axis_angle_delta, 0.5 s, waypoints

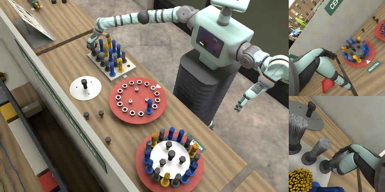R 523 -635 90, 0 0 -100, 98 -17 0, 17, tips 13 25 104, 20 55 105, 6 55 105. L 361 419 460, 0 0 -100, -100 0 0, 81, tips 13 10 103, 18 -89 104, 3 -90 105. Base. Camera 1099 582 1291, -40 -44 -80, -78 63 4

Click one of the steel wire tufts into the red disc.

right position: 0.0 0.8 11.0; rotation: 0.21 -0.12 0.97 1.7; gripper: 0.2; thumb: 0.2 1.7 -0.6; index: -0.1 -1.1 -0.3; middle: 0.0 -0.9 -0.4
left position: -0.1 0.0 0.0; rotation: -0.89 -0.45 -0.03 0.1
base: 0.0 0.0 0.0
